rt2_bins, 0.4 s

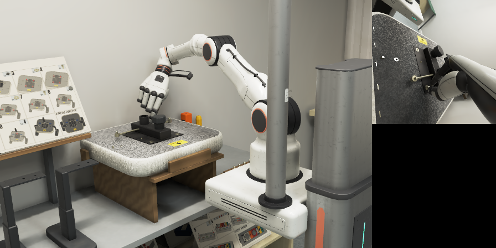R 700 -22 287, 18 28 -94, -67 74 9, 0, tips 22 53 177, 23 81 179, 9 63 95, -14 59 84, -31 58 76. Base. Camera -692 1026 748, 72 -64 -27, -67 -74 -3

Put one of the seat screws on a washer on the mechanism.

0 128 129 127 128 128 128 255 128 128 128 128 128 128 128 128 128 128 128 128 128 128 128 128 128 128
